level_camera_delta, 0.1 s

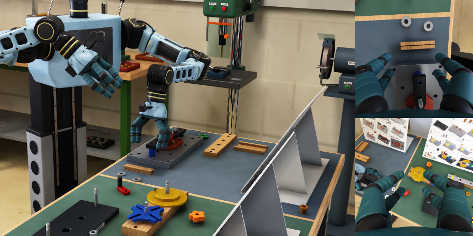R -163 324 1350, 75 67 -3, -3 0 -100, 34, tips 19 -25 131, 19 25 131, -19 25 131, -19 -26 131. L -76 563 1590, -14 97 -22, -88 -3 47, 77, tips 18 47 131, 19 -47 130, -19 -49 131, -19 49 131. Base. Camera 655, 1 29 96, 100 -3 0

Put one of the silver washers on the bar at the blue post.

R500500499500500500499t500500500i500500500m500500500r500500500 L460524446489505504474t500484484i500517483m500512488r500487487 B500500500
